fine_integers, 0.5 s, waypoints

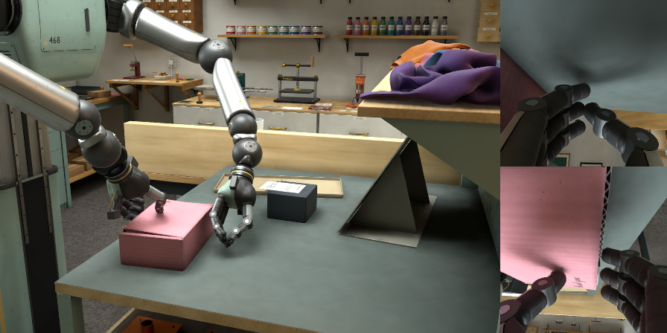R 427 -107 943, -4 65 -76, -98 -18 -10, 36, tips 0 -28 144, 23 27 146, 0 26 146, -23 26 146. L 617 -70 893, 13 -75 -65, 99 17 1, 0, tips 0 9 145, 23 -3 146, 0 -6 147, -23 -4 146. Base. Camera 1117 -1032 1352, -40 88 -26, 91 42 0
42657,-10688,94317,-19893,15857,6347,3594,0,-2813,14403,2303,2693,14619,0,2551,14616,-2303,2561,14634,61744,-6977,89258,15383,18218,-7002,0,0,882,14475,2303,-257,14597,0,-577,14734,-2303,-364,14574,0,0,0

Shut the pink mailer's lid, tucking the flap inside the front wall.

42564,-10739,93414,-19923,15921,6334,4196,0,-3146,14558,2303,2889,14664,0,2872,14671,-2303,2738,14646,61717,-6985,89273,15378,18212,-7003,28,0,659,14370,2303,-221,14581,0,-230,14585,-2303,-366,14570,-2,0,3
